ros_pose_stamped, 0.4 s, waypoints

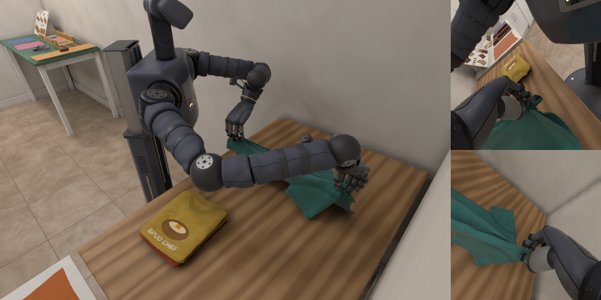R 635 -358 942, 0 -1 -100, 61 79 -1, 0, tips 18 45 121, 23 60 126, 5 59 125, -12 54 122, -28 55 109. L 305 -101 944, 0 0 -100, 62 79 0, 0, tips 14 -53 119, 25 -56 125, 4 -60 126, -13 -53 122, -28 -53 109. Base. Camera 394 -962 1509, -12 80 -59, 99 12 -5
right_pose: {position: {x: 0.6348, y: -0.3576, z: 0.9422}, orientation: {x: -0.325, y: -0.946, z: 0.006, w: 0.000}}
right_gripper: {position: 0.0000}
right_thumb: {thumb_x: 0.0182, thumb_y: 0.0453, thumb_z: 0.1210}
right_index: {index_x: 0.0231, index_y: 0.0601, index_z: 0.1255}
right_middle: {middle_x: 0.0046, middle_y: 0.0587, middle_z: 0.1249}
right_ring: {ring_x: -0.0123, ring_y: 0.0536, ring_z: 0.1220}
right_little: {little_x: -0.0277, little_y: 0.0549, little_z: 0.1093}
left_pose: {position: {x: 0.3055, y: -0.1011, z: 0.9444}, orientation: {x: 0.325, y: 0.946, z: -0.001, w: 0.000}}
left_gripper: {position: 0.0000}
left_thumb: {thumb_x: 0.0141, thumb_y: -0.0526, thumb_z: 0.1193}
left_index: {index_x: 0.0255, index_y: -0.0559, index_z: 0.1252}
left_middle: {middle_x: 0.0038, middle_y: -0.0595, middle_z: 0.1261}
left_ring: {ring_x: -0.0129, ring_y: -0.0526, ring_z: 0.1216}
left_little: {little_x: -0.0281, little_y: -0.0534, little_z: 0.1091}
base: {forward: 0.0000, left: 0.0000, turn_left: 0.000}

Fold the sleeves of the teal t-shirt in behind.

right_pose: {position: {x: 0.6352, y: -0.3579, z: 0.9477}, orientation: {x: -0.325, y: -0.946, z: 0.006, w: 0.001}}
right_thumb: {thumb_x: 0.0204, thumb_y: 0.0745, thumb_z: 0.1035}
right_index: {index_x: 0.0195, index_y: 0.0369, index_z: 0.1152}
right_middle: {middle_x: 0.0045, middle_y: 0.0481, middle_z: 0.1202}
right_ring: {ring_x: -0.0122, ring_y: 0.0543, ring_z: 0.1219}
right_little: {little_x: -0.0276, little_y: 0.0552, little_z: 0.1093}
left_pose: {position: {x: 0.3054, y: -0.1014, z: 0.9502}, orientation: {x: 0.325, y: 0.946, z: 0.003, w: 0.002}}
left_thumb: {thumb_x: 0.0198, thumb_y: -0.0777, thumb_z: 0.1029}
left_index: {index_x: 0.0194, index_y: -0.0361, index_z: 0.1151}
left_middle: {middle_x: 0.0046, middle_y: -0.0458, middle_z: 0.1193}
left_ring: {ring_x: -0.0126, ring_y: -0.0520, ring_z: 0.1215}
left_little: {little_x: -0.0280, little_y: -0.0534, little_z: 0.1091}
